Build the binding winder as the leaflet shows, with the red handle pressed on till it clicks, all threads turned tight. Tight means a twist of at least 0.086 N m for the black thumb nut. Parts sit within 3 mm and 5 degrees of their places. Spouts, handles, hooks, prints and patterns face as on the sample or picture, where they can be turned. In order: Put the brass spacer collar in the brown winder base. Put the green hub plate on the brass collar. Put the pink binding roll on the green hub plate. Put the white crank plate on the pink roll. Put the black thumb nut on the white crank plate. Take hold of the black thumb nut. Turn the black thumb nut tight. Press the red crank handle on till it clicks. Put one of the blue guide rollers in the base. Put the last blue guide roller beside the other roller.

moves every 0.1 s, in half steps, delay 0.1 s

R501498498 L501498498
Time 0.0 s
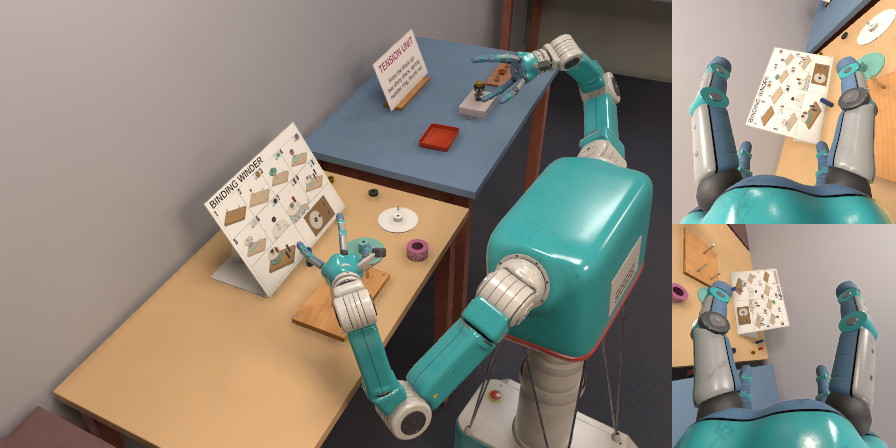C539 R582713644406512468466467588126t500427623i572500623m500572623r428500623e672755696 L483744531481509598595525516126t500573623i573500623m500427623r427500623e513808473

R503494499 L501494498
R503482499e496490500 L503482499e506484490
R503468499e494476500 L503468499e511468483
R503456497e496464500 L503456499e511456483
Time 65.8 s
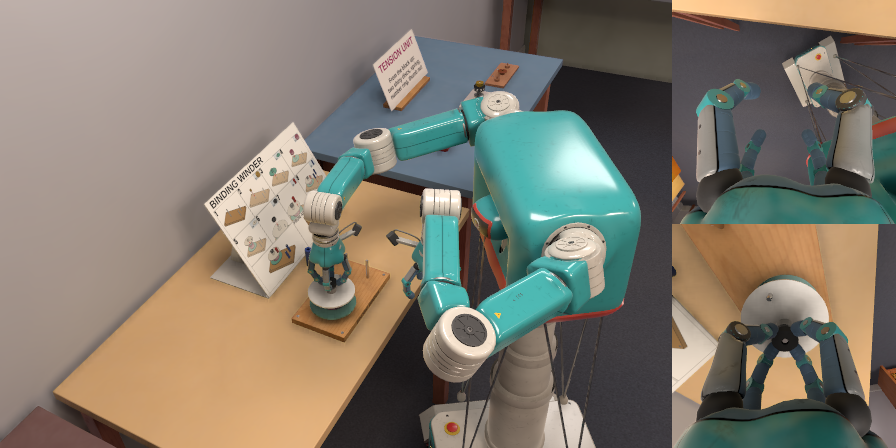C539 R478784546500600500489500401022t500482622i519500623m500518623r484500623e509737611 L530756508492600503464494593069t500541623i541500623m500459623r459500623e534717436

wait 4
Ri488500495
hold
hold
hold
R503498503500498500500t500504498i494500497m500493497r507500497
R505500504501496498500t500499500i499500500m500499500r501500500
R505500504501492498500t500498500i501500500m500501500r499500500
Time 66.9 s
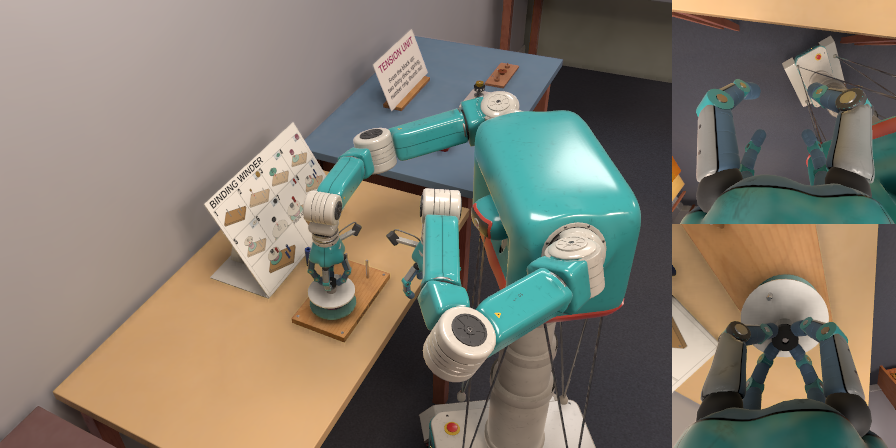C539 R478784546500600500489500401022t500482622i520500623m500518623r484500623e509737611 L530756508492600503464494593069t500541623i541500623m500459623r459500623e534717436

R503500503500484500500t500497500i503500500m500502500r497500500
R503500503500466500500t500496500i504500500m500503500r497500500
R504500501500444500500t500498500
R502498501500420500500i501500500m500501499
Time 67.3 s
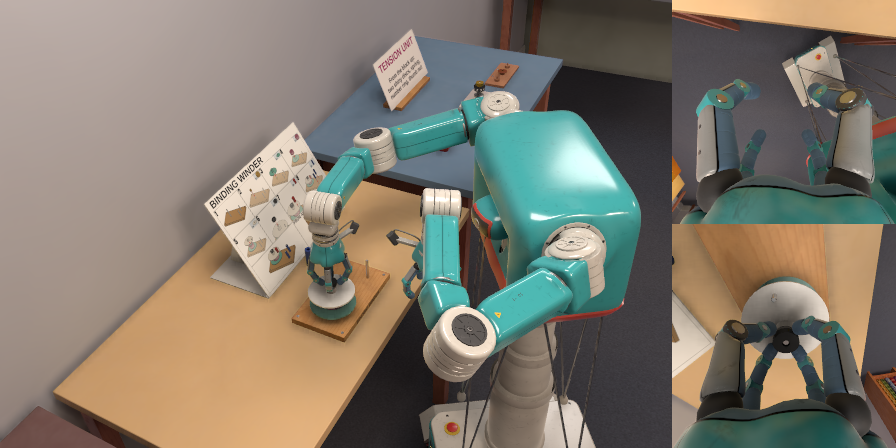C539 R478785546500600500503500400029t500479622i522500623m500522624r481500624e509737612 L530756508492600503464494593069t500541623i541500623m500459623r459500623e534717436

R502496501500402500500t500501500
R502496501500394500500r500500499
R503496499500390500500
R503496499500390500500
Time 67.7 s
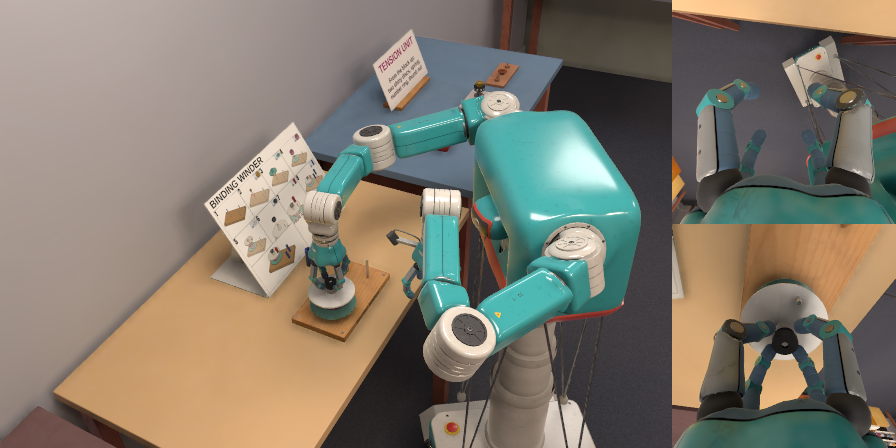C539 R478785546501600500565500424030t500479622i523500623m500523623r479500624e508736612 L530756508492600503464494593069t500541623i541500623m500459623r459500623e534717436

R502496501500392500500
R502498501500390500500
R502498501500390500500
R502496501499390502500r502500499
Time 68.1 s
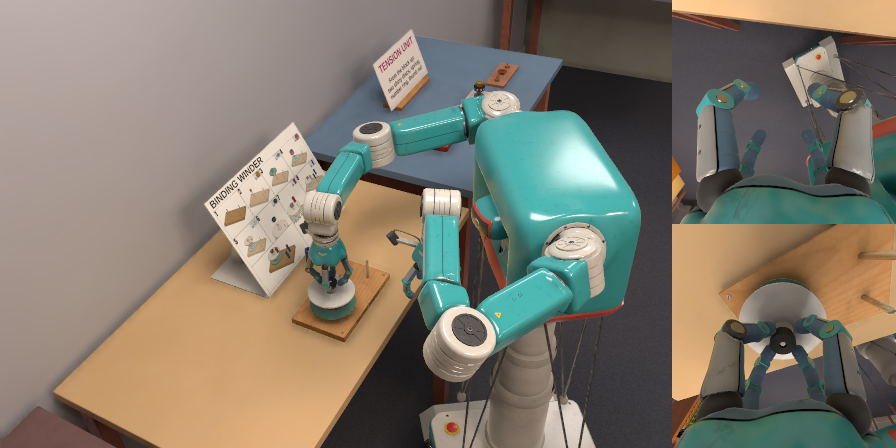C539 R478785546501600501600499494030t500479622i523500623m500523623r478500623e508734612 L530756508492600503464494593069t500541623i541500623m500459623r459500623e534717436

R502496501500390500500
R502496501500390500500
R503496499500392500500r503500499
R502498501500392500500
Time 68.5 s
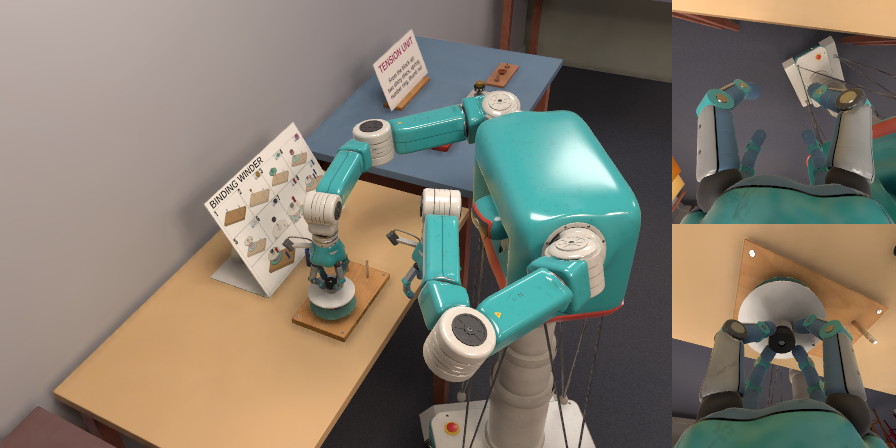C539 R478785546500600501573499569030t500479622i523500623m500523623r478500623e508732612 L530756508492600503464494593069t500541623i541500623m500459623r459500623e534717436

R502498501500390500500
R502496501500390500500r503500500e500504500
R502496501500390500500
R502498501500390500500
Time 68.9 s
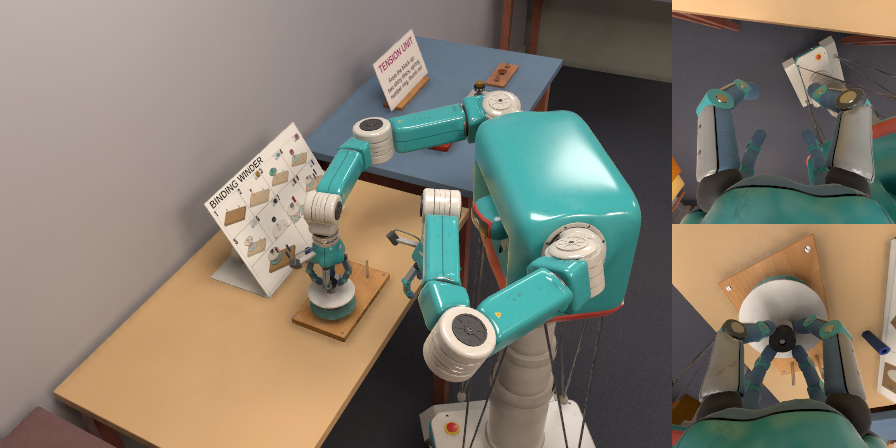C539 R478784546500600501501499600031t500478622i523500623m500523623r479500623e508731612 L530756508492600503464494593069t500541623i541500623m500459623r459500623e534717436

R501498503500390500500
R502496501500392500500r499500500
R502496501500392500500
R502496501500390500500
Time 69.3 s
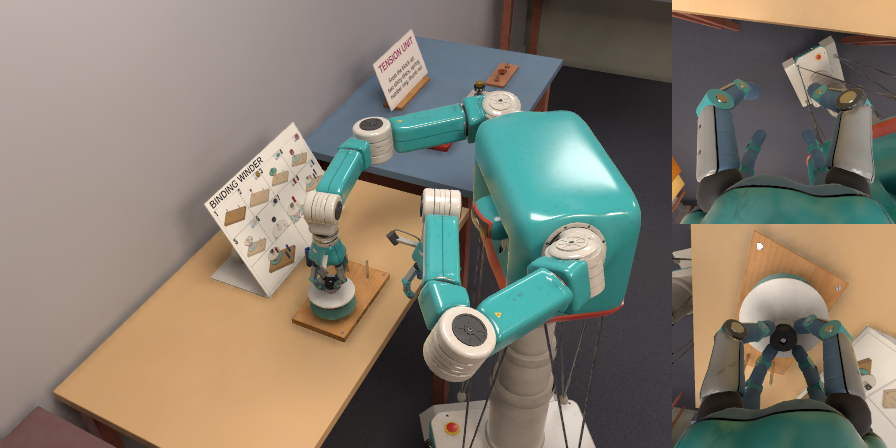C539 R478785546500600500429500570031t500478622i523500623m500523623r481500623e508731612 L530756508492600503464494593069t500541623i541500623m500459623r459500623e534717436

R502498501500390500500
R501498498500390500500t500499500m500501500r496500500
R501496498500398500500
R503496499500436500500
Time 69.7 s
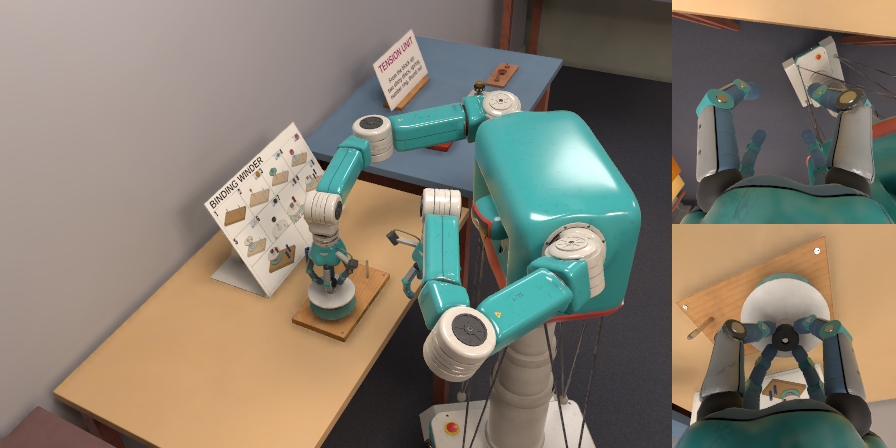C539 R478785546500600500400500497031t500479622i523500623m500523623r479500623e508730613 L530756508492600503464494593069t500541623i541500623m500459623r459500623e534717436

R502498501500476500500t500499501
R502498501t500499501i501500500
hold
Rt500499500
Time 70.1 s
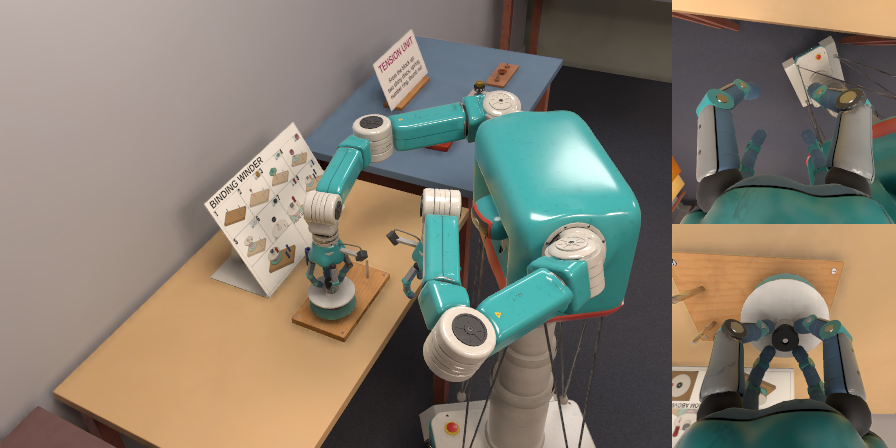C539 R478785546500600500405500468033t500477623i524500623m500523623r476500623e508729613 L530756508492600503464494593069t500541623i541500623m500459623r459500623e534717436

hold
R502498501500502500500t500505500i495500500m500496500r505500500
R502500501500504500500t500505500
R502500501500506500500t500505500m500496500r505500500
R502498501500508500500t500505500i501500500m500496500r506500500
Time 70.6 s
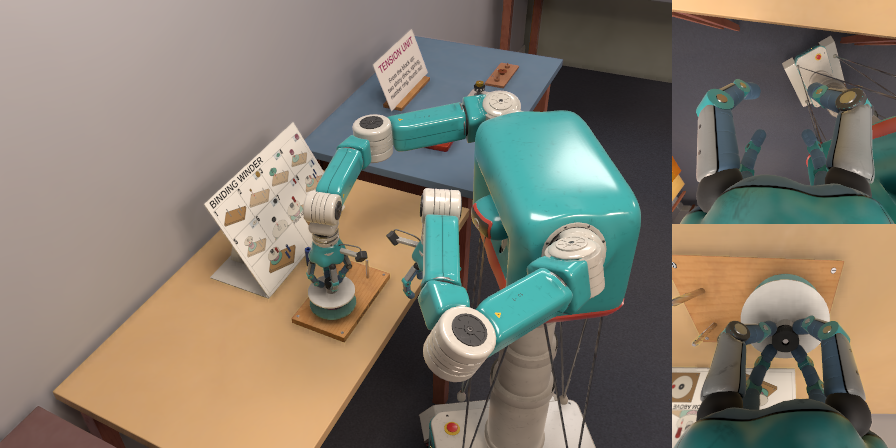C539 R478785546500600500405501470027t500480623i522500623m500521623r480500623e508729613 L530756508492600503464494593069t500541623i541500623m500459623r459500623e534717436

R502498501500512500500t500501500i501500500m500501500r505500500
R502498501500514500500t500499500m500501500r506500500
R500498500500522500500t500504498i494500498m500495498r504500498
R501498498500536500500t500508496i488500495m500490496r508500495
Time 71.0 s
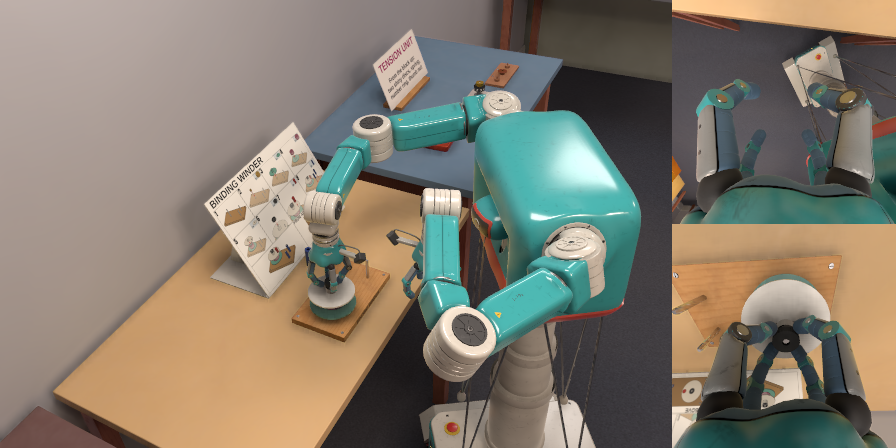C539 R478785546501600500402501479027t500481624i523500624m500521623r483500624e508729613 L530756508492600503464494593069t500541623i541500623m500459623r459500623e534717436

R503498499500558500500t500509496m500490496r508500495
R502498501499586502500i488500495m500490496r510500495
R500496500499602502500t500507497i490500496m500491496r508500496
R500496500500608500500t500508497i489500496r509500496e501510498
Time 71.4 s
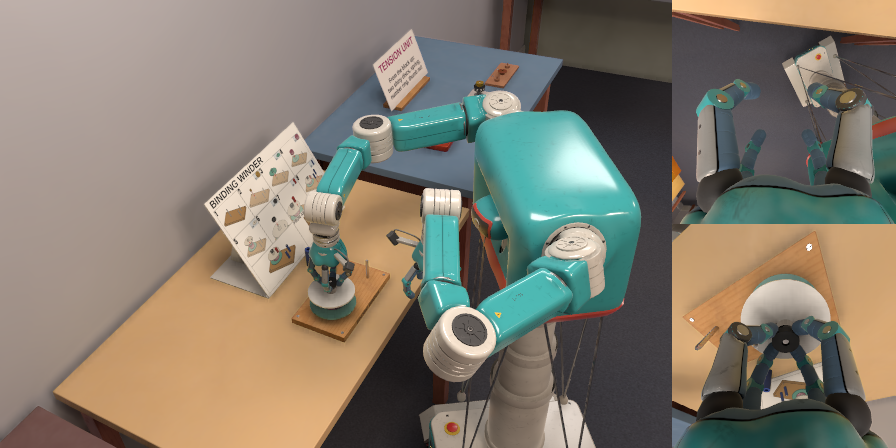C539 R479785546500600500404500529023t500482623i521500623m500519622r484500623e508730613 L530756508492600503464494593069t500541623i541500623m500459623r459500623e534717436

R500496500500610500500t500509496i488500495m500490496r510500495
R497496501500610500500t500510496i487500495m500488496r512500495
R497496501500610500500i486500495m500488495r512500494
R497496501500610500500
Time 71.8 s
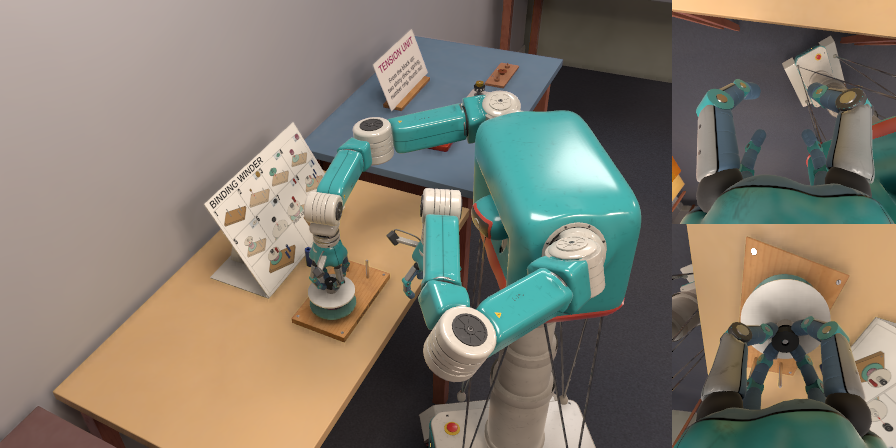C539 R479785546501600500454500589023t500482623i520500623m500518623r484500623e508731613 L530756508492600503464494593069t500541623i541500623m500459623r459500623e534717436

R497496503502610501500
R497496503502610501500
R498496506501610503500
R498498506499610502500e499512502
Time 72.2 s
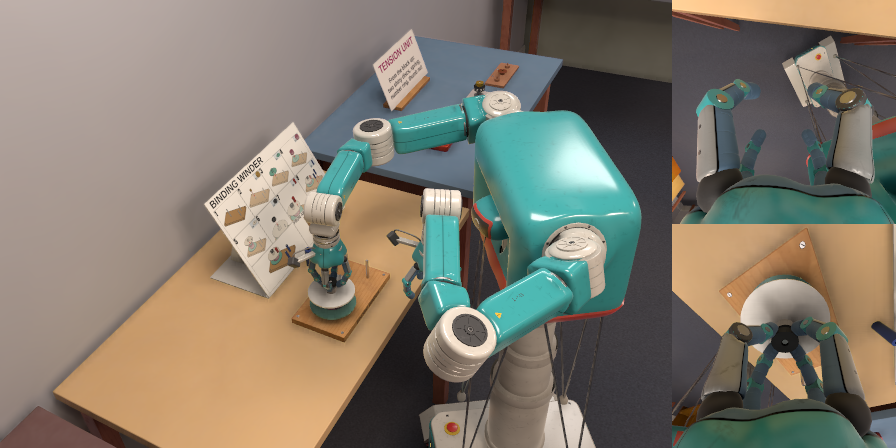C539 R479785546501600500533499594023t500482623i520500623m500518623r483500623e508732612 L530756508492600503464494593069t500541623i541500623m500459623r459500623e534717436

R498498506500610500500
R498496506500610500500
R500496506502610501500i488499494r513499493
R500496506502610501500
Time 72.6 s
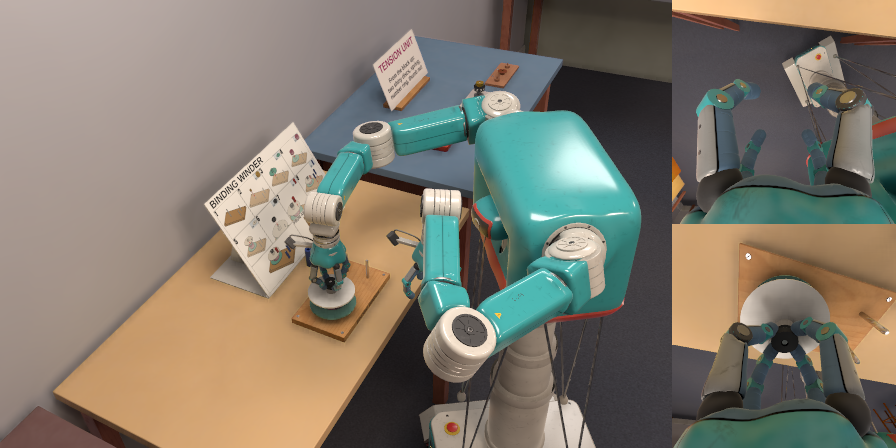C539 R479785545500600499591500542023t500482623i520500623m500518623r483500623e508733612 L530756508492600503464494593069t500541623i541500623m500459623r459500623e534717436

R500498506503610499500
R501496507500610500500i489499494r514499493
R501496507500610500500i489499495r514499493
R501496507500610500500i489499495r514499493
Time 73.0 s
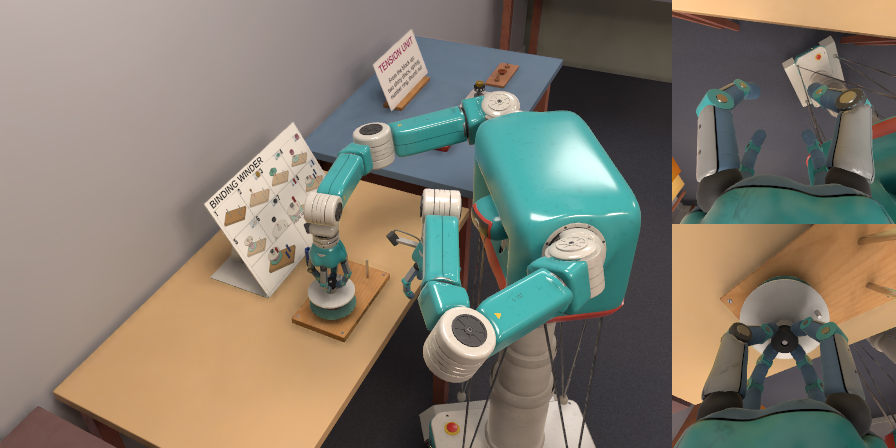C539 R478785545500600500593500463023t500482623i519500622m500519623r483500623e508734612 L530756508492600503464494593069t500541623i541500623m500459623r459500623e534717436

R501496507503610499500t500510495i489499495m500487494r514499493e503512499
R504496506501610498500i489499495r514499494
R504496506500610500500i489499496r514499494
R504496506502610501500i489499496r514499494
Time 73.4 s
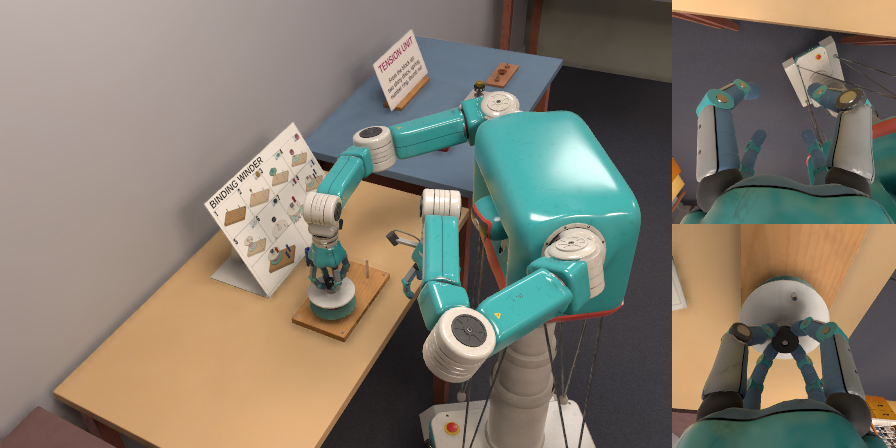C539 R478785546500600500538500407023t500483623i519500623m500519623r483500623e508736612 L530756508492600503464494593069t500541623i541500623m500459623r459500623e534717436

R505496504503586499500i488499495r514499493
R505496504501542498500i488499495r513499494
R505496504500512500500i488499495r513499494
Ri488499495r513499494
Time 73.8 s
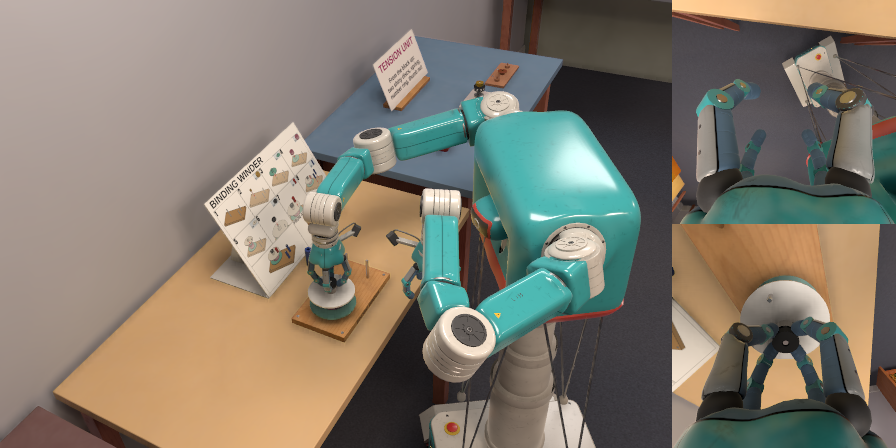C539 R478785546500600500489500401023t500483623i520500623m500519623r483500623e509737611 L530756508492600503464494593069t500541623i541500623m500459623r459500623e534717436

Ri488499495r513499494
R502496501500500500500i488499495r513499494
Rt500509496i488499495r513499494
R504496501i487499495r513499494
Ri487499495r513499494
